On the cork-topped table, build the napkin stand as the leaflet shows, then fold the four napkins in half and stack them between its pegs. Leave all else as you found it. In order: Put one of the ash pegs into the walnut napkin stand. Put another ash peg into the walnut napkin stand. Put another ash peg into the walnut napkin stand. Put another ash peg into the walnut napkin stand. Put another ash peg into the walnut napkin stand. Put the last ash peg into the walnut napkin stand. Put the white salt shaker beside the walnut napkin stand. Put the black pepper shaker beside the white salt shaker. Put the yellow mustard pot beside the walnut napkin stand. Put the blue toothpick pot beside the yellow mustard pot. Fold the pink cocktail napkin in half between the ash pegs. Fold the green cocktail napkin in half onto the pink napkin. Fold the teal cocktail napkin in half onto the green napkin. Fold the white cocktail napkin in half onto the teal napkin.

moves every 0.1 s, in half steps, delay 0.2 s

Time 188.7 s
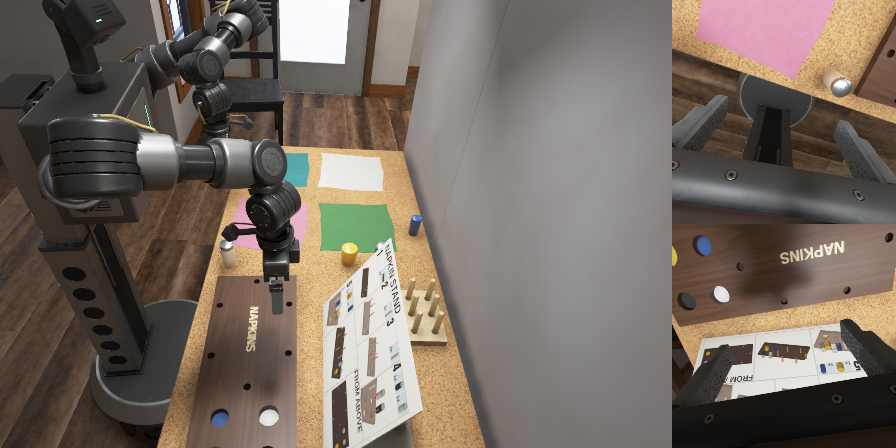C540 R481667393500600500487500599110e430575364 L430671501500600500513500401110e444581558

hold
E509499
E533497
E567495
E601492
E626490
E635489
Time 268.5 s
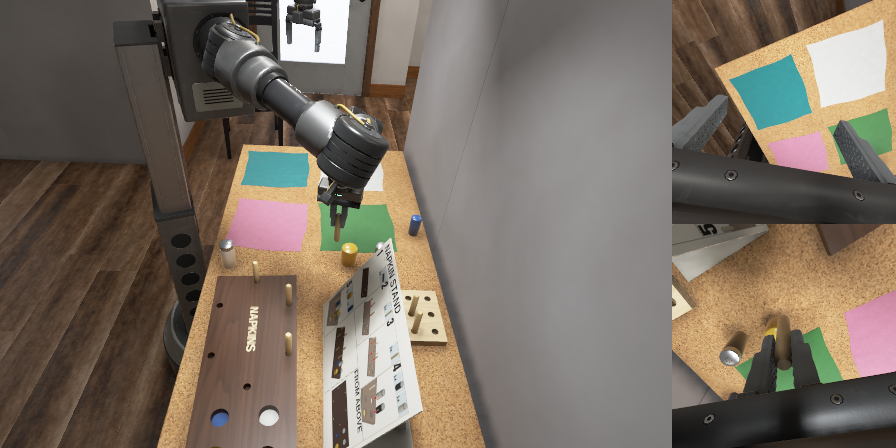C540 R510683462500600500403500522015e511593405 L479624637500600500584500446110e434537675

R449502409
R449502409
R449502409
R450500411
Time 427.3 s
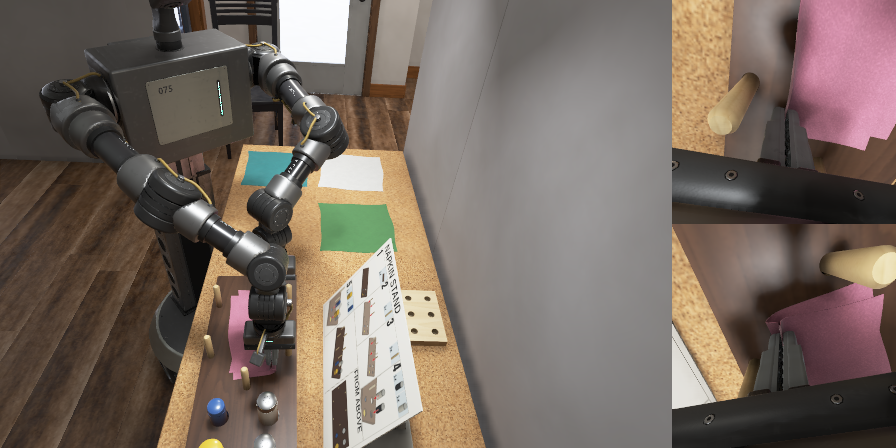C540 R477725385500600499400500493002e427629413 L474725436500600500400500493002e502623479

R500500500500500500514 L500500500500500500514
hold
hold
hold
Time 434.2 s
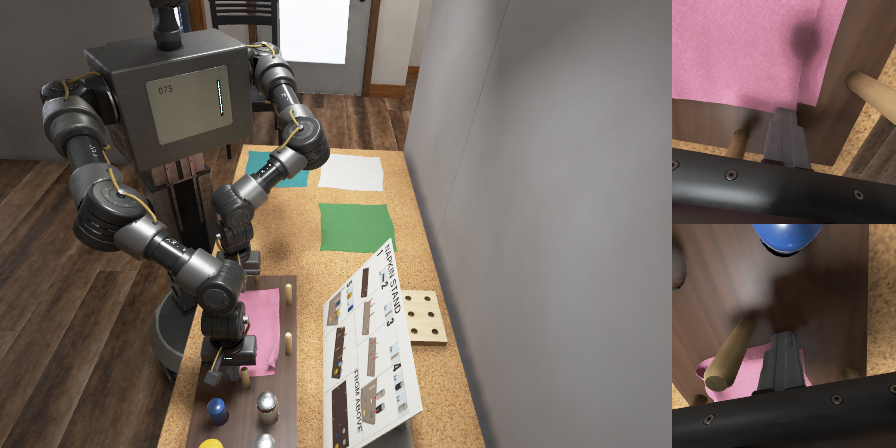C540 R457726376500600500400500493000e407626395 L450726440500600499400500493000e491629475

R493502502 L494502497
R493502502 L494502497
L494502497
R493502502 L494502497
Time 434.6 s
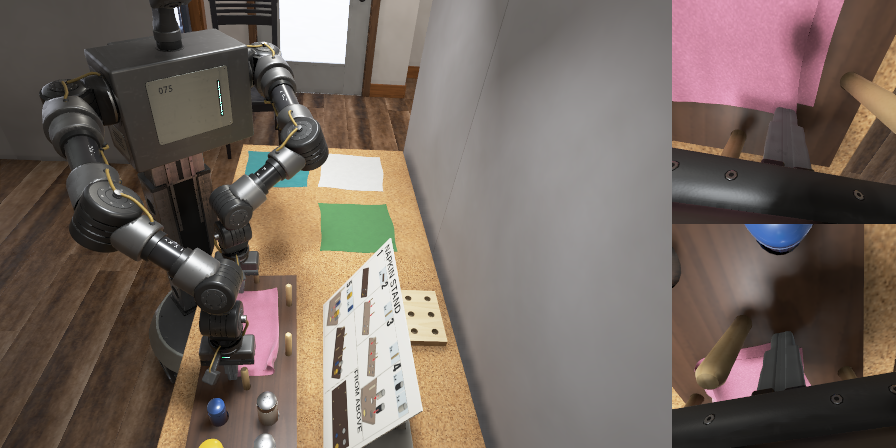C540 R456726376500600500400500493000e406625395 L449726439500600499400500493000e490629474

L494502497
R493502502 L494502497
R494502503 L494502497
L496502499
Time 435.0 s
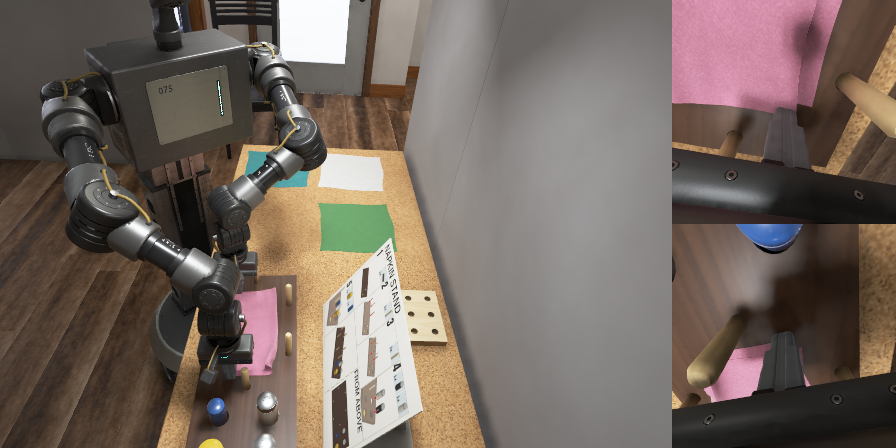C540 R455726376500600500400500493000e405625394 L448726439500600499400500493000e489629474

hold
hold
hold
hold
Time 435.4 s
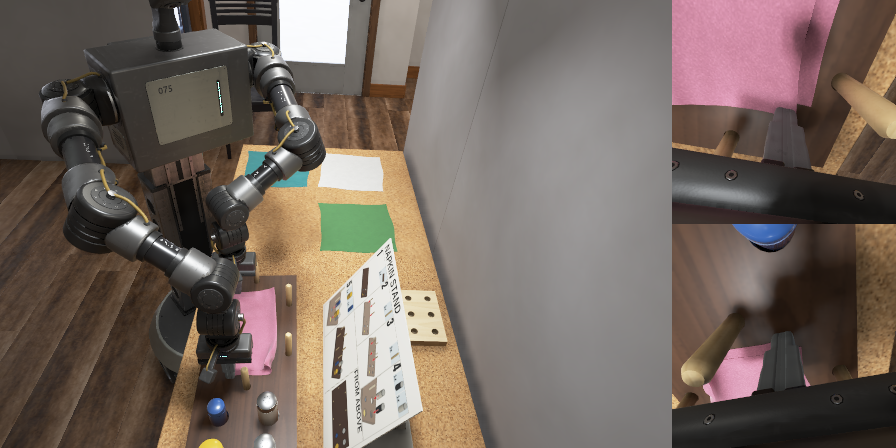C540 R455726377500600500400500493000e404625393 L448726439500600499400500493000e489629474

R499498499 L500496500
R499492499 L500492500
R500480500 L500480500
R500466500 L501470501
R500454500 L500458503
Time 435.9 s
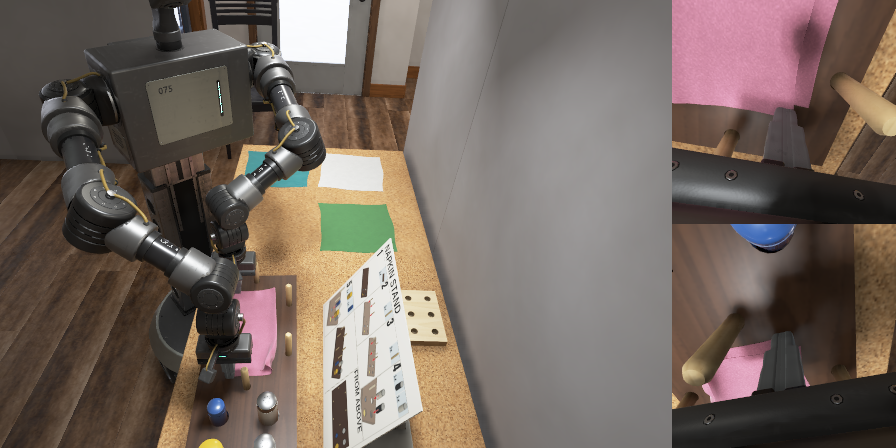C540 R455725377500600500400500493000e404624393 L448724438500600499400500493000e489628474

R500446500500500500540 L499450501
R501440501500500500540 L500444500
R500438503500500500540 L500442500501500501540
R505440510500500500540 L506444500501500499540
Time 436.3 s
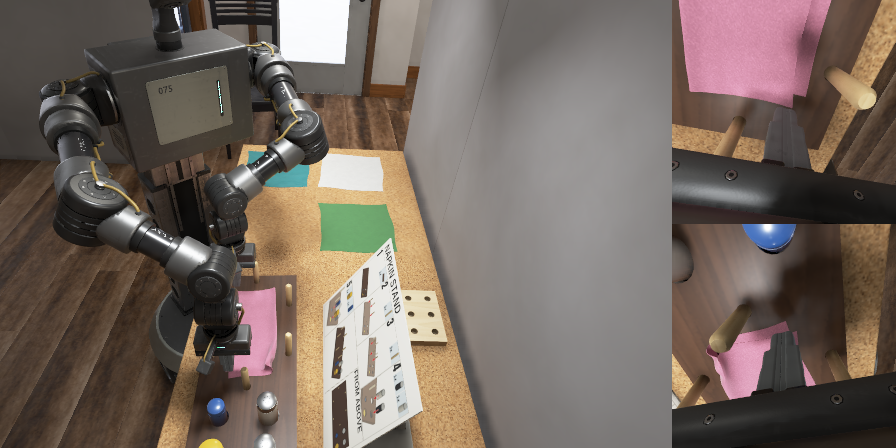C540 R455715377500600500400500493013e402617391 L448715439500600499400500493000e491622474

R509446519500500500540 L510446501501500499540e507454501
R513452531 L520448502500500500540
R516454536 L527450503501500501540e519436509
R519456539 L531454504501500501535e519440512
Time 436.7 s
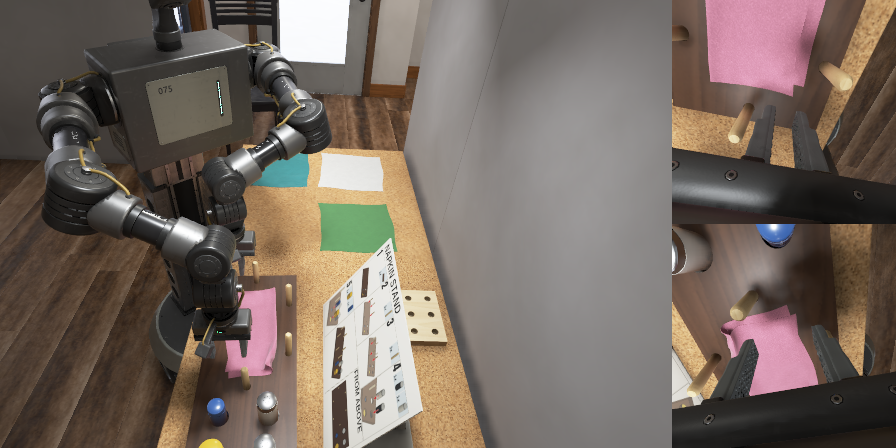C540 R456704380500600500400500493068e401610391 L449705439500600499400500493034e493614474

R520458537 L533456503e520452513
R516466533 L529462504e522472515
R514468526 L523466502
R509480519 L514478502
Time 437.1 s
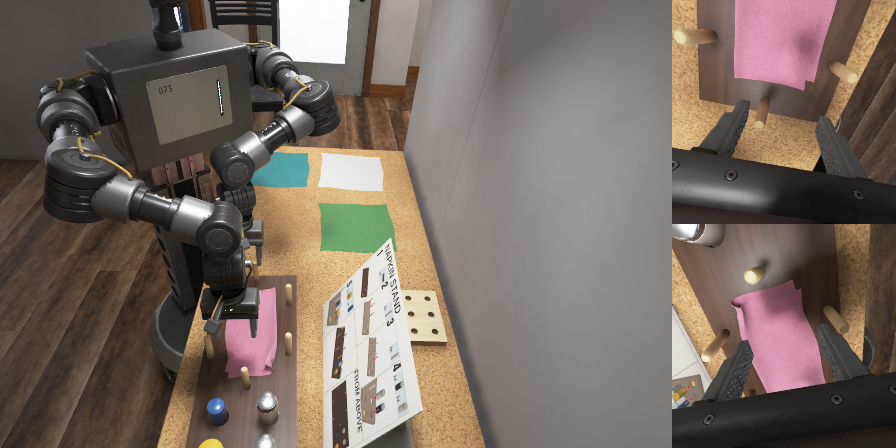C540 R460696387500600500400500493068e403605392 L455696439500600500400500493069e497605477

R505488513 L507486501
R502494507 L503494500
hold
hold
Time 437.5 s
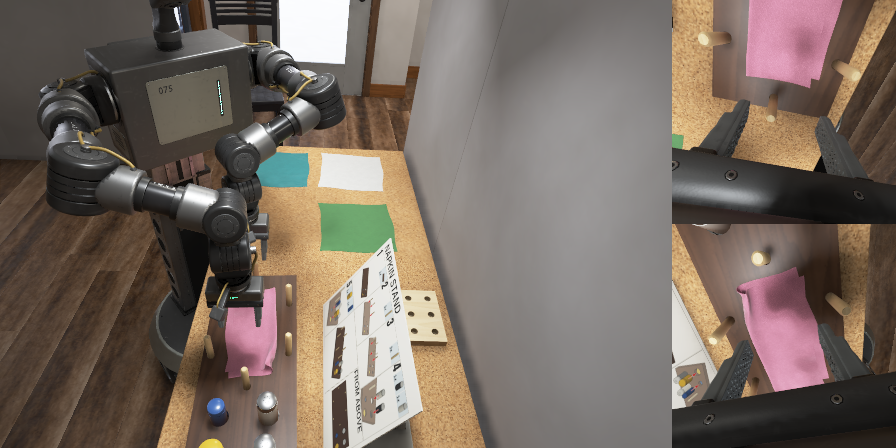C540 R461693389500600500400500493068e404603393 L457693439500600500400500493069e499602478

hold
R500500503499502501500 L503500503501502499500
R497500506499506501500 L505500507501506499500
R496500510500510500500e501494501 L510500512500510500500
R492500515500512500500e496488499 L518500519500514500500
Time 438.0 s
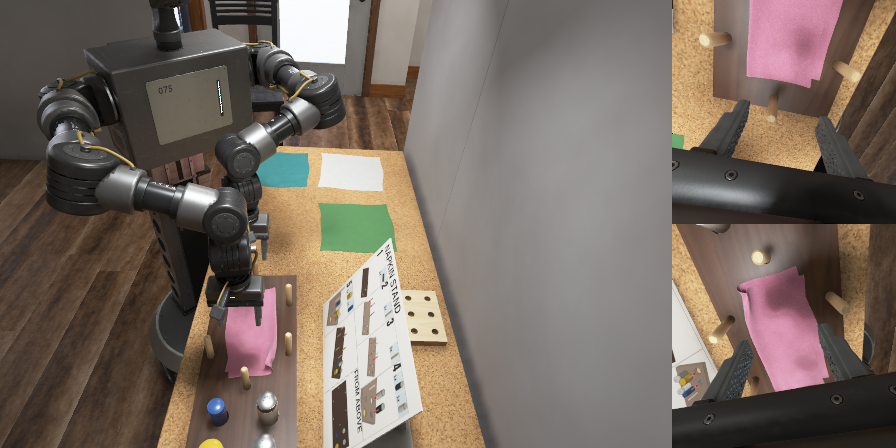C540 R461693390500600500400500493068e404603393 L458693439500600501400500494069e499602478

R490500523500518500500e496488499 L524502524500518500500
R487502532500522500500e494494497 L528502531500522500500
R486502536500526500500e491502495 L533502535500526500500
R486502539500528500500e491502495 L536502535500528500500
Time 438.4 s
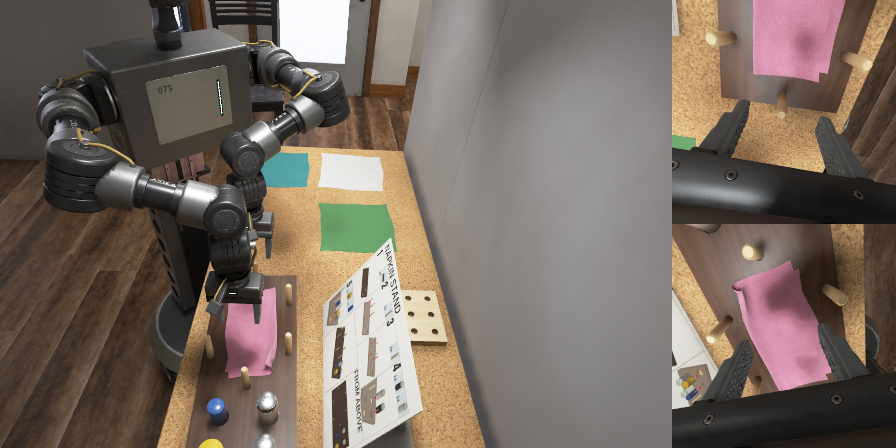C540 R459693393500600500400500503068e403601393 L461693443500600501400500504069e504601481

R484502542500530500500e494496497 L536502535500530500500
R484502545500530500500e497490500 L536502535500530500500
R484502545500530500500e497490500 L536502535500530500500
R485502546503530500500 L537502534500530500500
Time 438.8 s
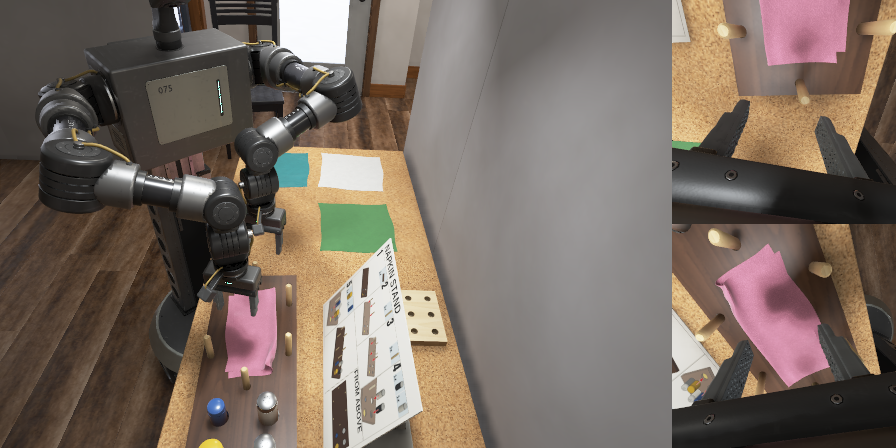C540 R457694400500600499402500522068e402601392 L468694450500600500403500522069e511600486

R487502545501528501500 L535502529500528500500
R486502542500526500500 L531502525500526500500
R490502537500522500500 L525502520500522500500
R492502530500518500500 L521500516500516500500
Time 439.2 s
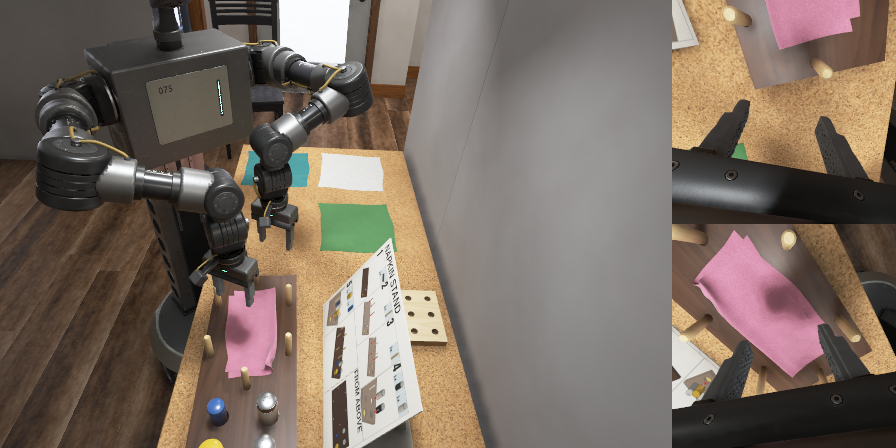C540 R454694408500600500408500538068e401601392 L474694455500600500408500539069e516599490

R495500520500512500500e503494503 L512500511500510500500
R496500513e504490504 L507500507501506499500
Re503490503 L503500503501504499500
hold
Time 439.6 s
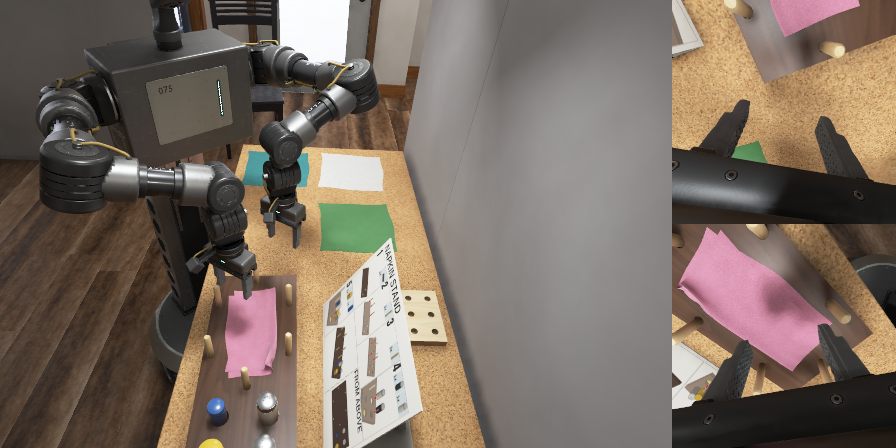C540 R453694414500600499414500550068e402601392 L478694458500600500413500550069e520599494

hold
hold
hold
B500500503
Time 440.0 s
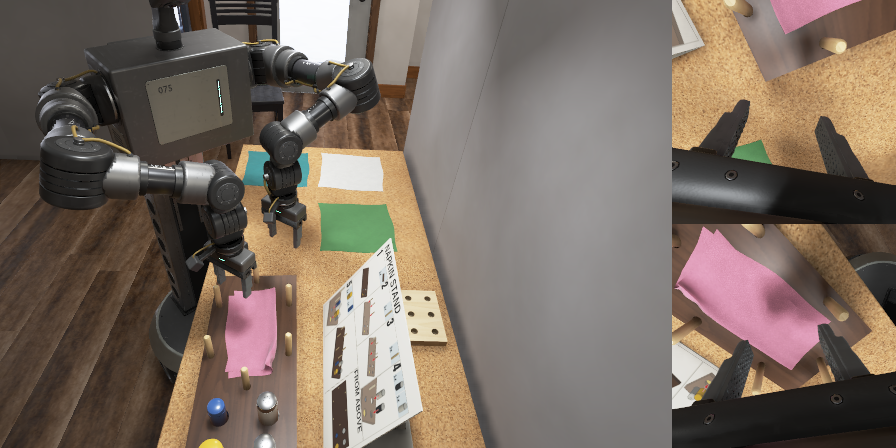C540 R453695415500600500414500550068e402600393 L479694458501600500414501551069e520598494

B500500510
B500500522
L503500503 B500500534
B500500545
R504500504 B500500555
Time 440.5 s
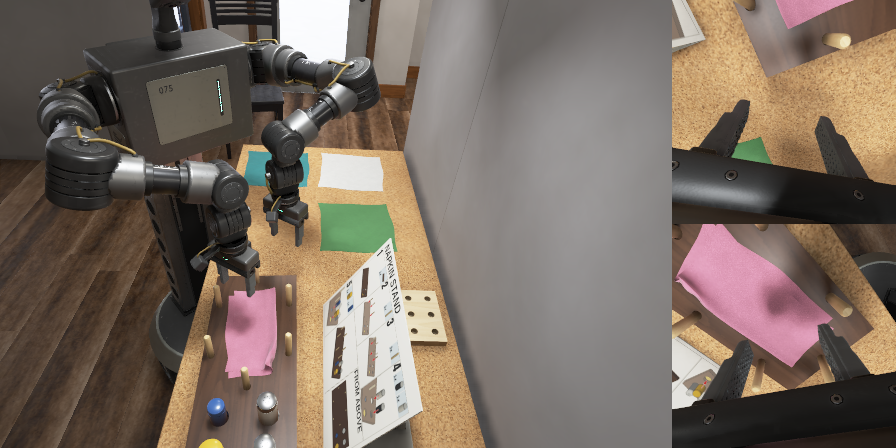C540 R457695417500600500412500547068e410600393 L481694462501600501412501547069e521598501

L500500503 B500500565
L500500503 B500500571
B500500575
B500500580
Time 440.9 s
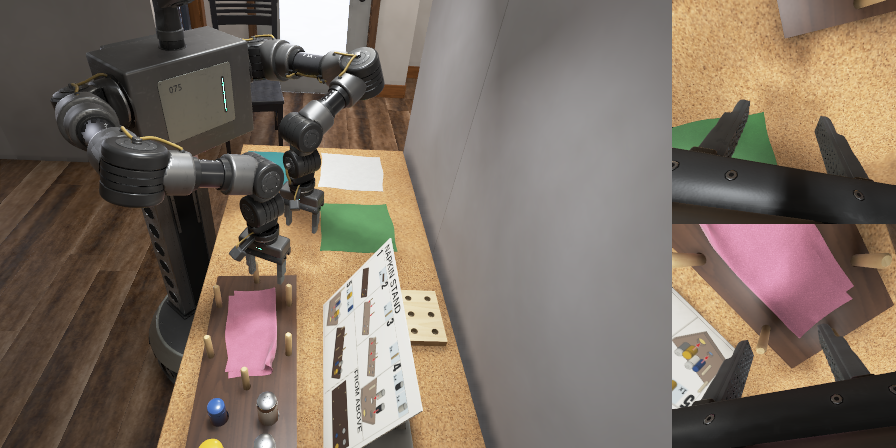C540 R476695430500600500405500531068e435600399 L492694478501600501405501532069e525598524

B500500582
B500500582
B500500578
B500500576
